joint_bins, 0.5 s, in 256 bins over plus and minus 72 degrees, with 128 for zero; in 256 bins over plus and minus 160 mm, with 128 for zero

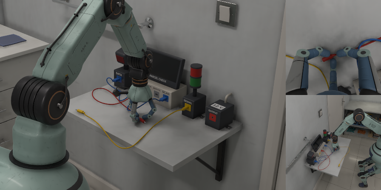R joints 0 42 94 0 35 -4, 510 -4 784, -1 0 -100, 100 6 -1, 19, tips 0 -18 133, 15 9 133, -15 8 133. Torso joints 250. Base. Camera -916 -806 1666, 79 44 -43, 49 -87 1

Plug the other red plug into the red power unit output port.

128 129 127 128 127 128 17 128 132 128 124 126 127 131 126 128 128 128 128 128
